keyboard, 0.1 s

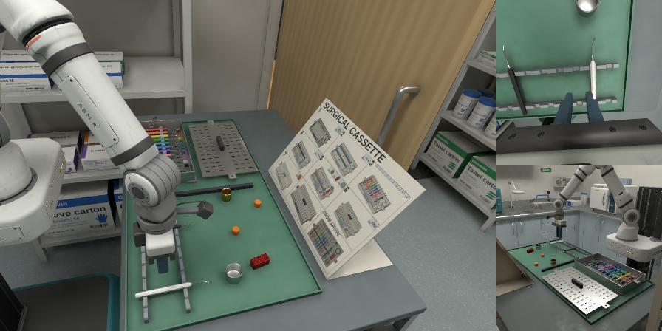R -124 562 393, 0 100 1, 29 1 -96, 21. Base. Camera 640, 6 60 80, 100 -10 0

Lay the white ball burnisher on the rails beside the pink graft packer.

> d2 f5 s7
